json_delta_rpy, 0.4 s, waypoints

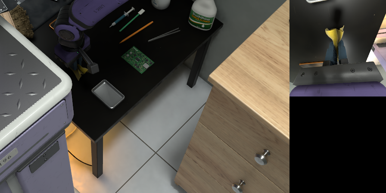R 571 -5 458, -1 1 -100, -100 -5 1, 8. Camera 84 -612 1652, 40 28 -87, 68 -73 8

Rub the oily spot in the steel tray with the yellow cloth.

{"arm": {"position": {"x": -2.6, "y": 16.0, "z": -34.0}, "rotation": {"roll": 0.0, "pitch": 0.1, "yaw": 0.5}, "grip": 0.07}}
